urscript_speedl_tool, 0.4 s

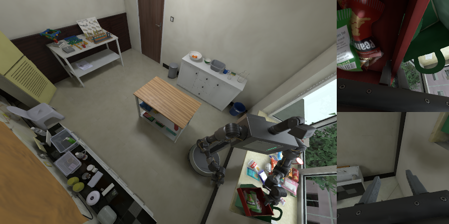R 638 1295 4, 2 88 -47, 93 -19 -33, 60. L 1056 1202 -146, 2 88 -48, 100 -2 1, 9. Base. Camera 2180, 10 83 55, 99 -12 0

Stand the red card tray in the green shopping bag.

speedl(in_tool([0.000, 0.000, 0.000, 0.00, 0.00, 0.00]), a=5) # right
rq_move(117) # right
speedl(in_tool([0.000, 0.002, 0.001, 0.00, 0.00, 0.00]), a=5) # left
rq_move(255) # left
set_base([0.053, 0.005, 0.537])
